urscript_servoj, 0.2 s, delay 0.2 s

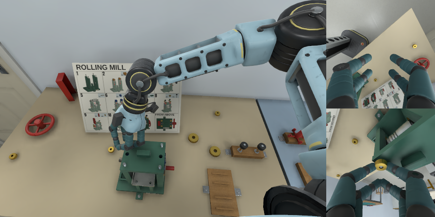R joints 106 26 -112 109 -61 53 43, 364 33 1050, -20 39 -90, -89 -45 0, 16, tips 18 -15 130, 19 17 130, -19 5 127, -19 -5 127. L joints 99 98 -84 126 -82 103 58, 333 400 1130, 0 0 -100, 87 50 0, 35, tips 18 26 131, 19 -25 131, -19 -26 131, -19 26 131. Torso joints 791. Base. Camera 125 -18 1485, 60 -17 -78, -28 -96 0
servoj([1.8435, 0.4607, -1.9483, 1.9039, -1.0672, 0.9205, 0.7421]) # right
rq_move(219) # right
set_thumb([0.018, -0.015, 0.130]) # right
set_index([0.019, 0.017, 0.130]) # right
set_middle([-0.019, 0.005, 0.127]) # right
set_ring([-0.019, -0.005, 0.127]) # right
servoj([1.7329, 1.7174, -1.4707, 2.1929, -1.4374, 1.7991, 1.0101]) # left
rq_move(175) # left
set_thumb([0.018, 0.026, 0.131]) # left
set_index([0.019, -0.025, 0.131]) # left
set_middle([-0.019, -0.026, 0.131]) # left
set_ring([-0.019, 0.026, 0.131]) # left
set_torso([0.791])
set_base([0.000, 0.000, 0.0000])

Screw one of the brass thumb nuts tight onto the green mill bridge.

servoj([2.0155, 0.4660, -2.1022, 2.0713, -1.2625, 0.6611, 1.3836]) # right
rq_move(252) # right
set_thumb([0.019, 0.017, 0.111]) # right
set_index([0.017, -0.028, 0.094]) # right
set_middle([-0.019, -0.029, 0.098]) # right
set_ring([-0.019, 0.029, 0.098]) # right
servoj([1.7323, 1.7167, -1.4713, 2.1945, -1.4383, 1.7983, 1.0121]) # left
rq_move(174) # left
set_thumb([0.019, 0.026, 0.131]) # left
set_index([0.019, -0.026, 0.131]) # left
set_middle([-0.019, -0.027, 0.131]) # left
set_ring([-0.019, 0.027, 0.131]) # left
set_base([0.000, 0.000, 0.0002])
